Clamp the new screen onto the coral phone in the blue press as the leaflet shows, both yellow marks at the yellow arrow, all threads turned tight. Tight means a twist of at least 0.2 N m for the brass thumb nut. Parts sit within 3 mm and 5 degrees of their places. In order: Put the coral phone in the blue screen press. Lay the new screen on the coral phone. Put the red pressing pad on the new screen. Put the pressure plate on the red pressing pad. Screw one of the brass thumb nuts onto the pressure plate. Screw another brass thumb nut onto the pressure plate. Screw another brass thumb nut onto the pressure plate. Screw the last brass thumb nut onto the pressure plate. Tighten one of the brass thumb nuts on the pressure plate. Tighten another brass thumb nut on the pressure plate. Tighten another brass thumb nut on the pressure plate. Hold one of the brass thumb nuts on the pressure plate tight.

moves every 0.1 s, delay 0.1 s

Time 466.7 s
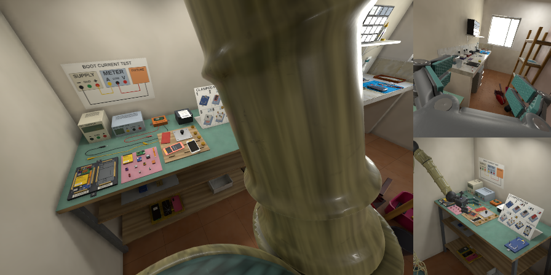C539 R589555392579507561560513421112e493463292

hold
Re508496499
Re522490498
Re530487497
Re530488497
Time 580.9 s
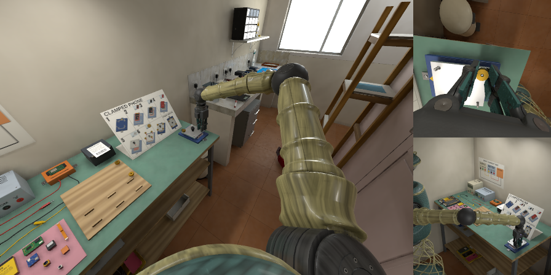C539 R491643457500600500557500418022e572540380

R499500500500551499500
R499500500500552499500
R499500500500548500500
R500500500501539500500
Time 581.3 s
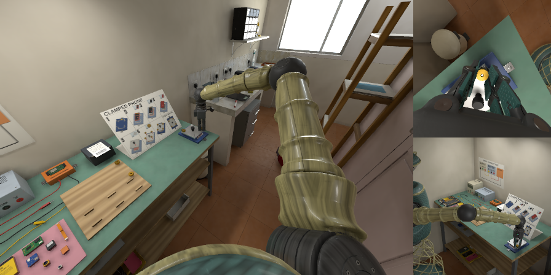C539 R491643457500600500482500402022e567535380

R500500500500526499500
R500500499500512499500
hold
hold
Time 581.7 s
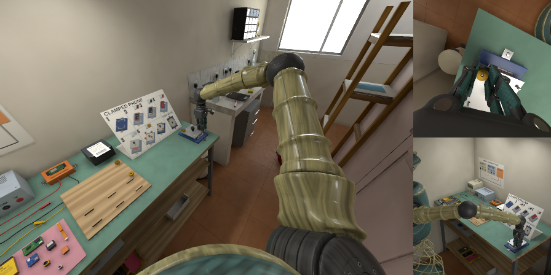C539 R491643457501600500452500412022e565533379

R500500499501500500510
R499500499501500500508
hold
R500499500
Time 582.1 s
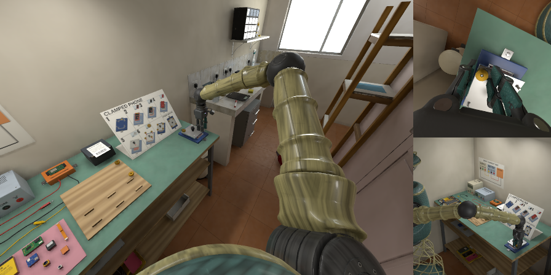C539 R491643457500600500451500413031e565533379

R500499500500498500500
R500499500500486500500
R500500500500472500500
R500500500500460500500
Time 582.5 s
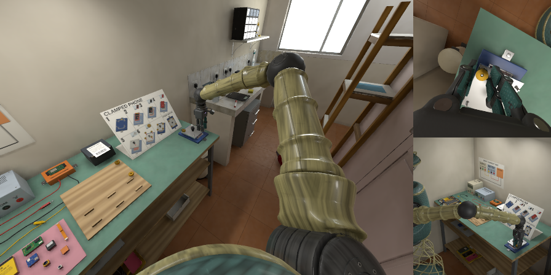C539 R491643457500600500466501406031e567534380

R499499499500452500500
R499499499500449500500
R500500499500449500500
R500500500499449500500
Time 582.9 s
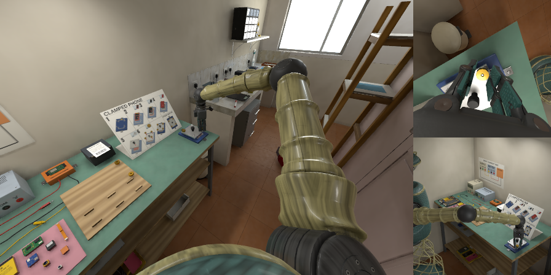C539 R491643457500600501536501407031e571539380

R499499500499449500500
R500500499500450500500
R500499499500450500500
R499499499500450500500
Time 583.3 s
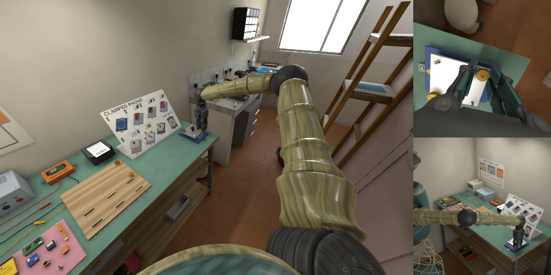C539 R491643457500600500591500459031e574544381

R499500500500449501500
R500500500500449501500
R500499500500450500500
R499499499500450500500
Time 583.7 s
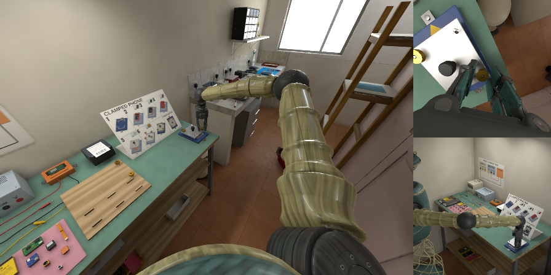C539 R491643457499600500593501536031e577548381

R499499499500450500500
R500500499500449500500
R500500500500450500500
R499499500500450500500
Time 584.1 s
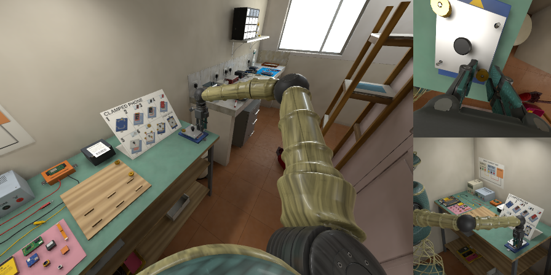C539 R491643457499600500542500591031e578551382

R499499499500449500500
R500500499500449500500
R500500499500450500500
R500499500500450500500
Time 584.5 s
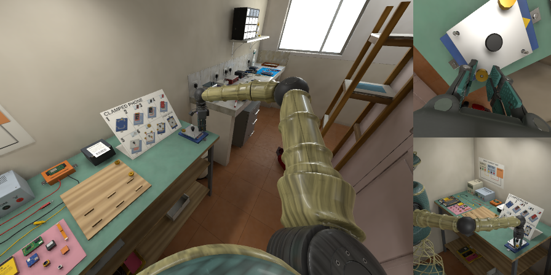C539 R491643457499600500466500594031e579554382

R500499500500449500500
R500499499499449500500
R499500499500450499500
R499500500500450500500
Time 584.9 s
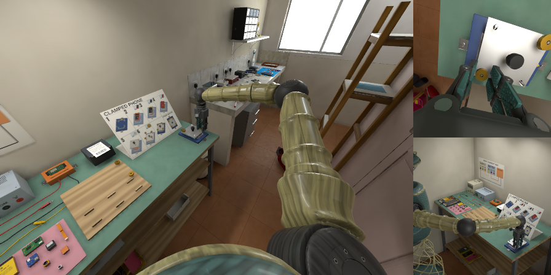C539 R491643457500600499410500543031e580556382

R499499500500449500500
R500499499500450500500
R500500499500456500500e504508500
R499500499500465500500
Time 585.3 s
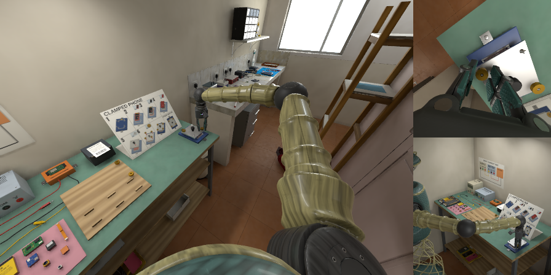C539 R491643457500600500407500462031e581559383

R499500499500478500500
hold
R500499500
R500499500500500500482
